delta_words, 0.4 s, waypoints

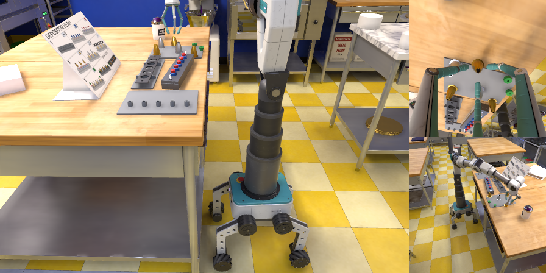R -194 454 1789, 0 97 -25, 96 -6 -27, 52, tips 0 -32 200, 28 16 200, -28 16 199. Base. Camera 1438, -1 56 83, 100 2 0

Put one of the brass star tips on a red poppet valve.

R down 58 near 15 tipnear 2 tipleft 1i500500500m500500500 B500500500
